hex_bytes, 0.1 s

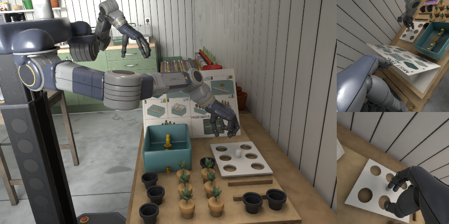R 172 446 888, 0 100 2, 99 1 -11, 29, tips 15 25 124, 24 69 125, 7 69 125, -10 40 66, -21 39 59. L -167 199 1229, 0 100 0, -92 0 40, 96, tips 15 12 123, 21 -106 124, 4 -106 125, -13 -107 122, -28 -104 102. Base. Camera 560, -2 37 93, 100 6 0

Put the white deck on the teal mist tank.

7B08E78407FF7E97DCB31800800800800800800800800800800800800800800800800800800800800800000800800800800800800800800800800800800800800800800800800
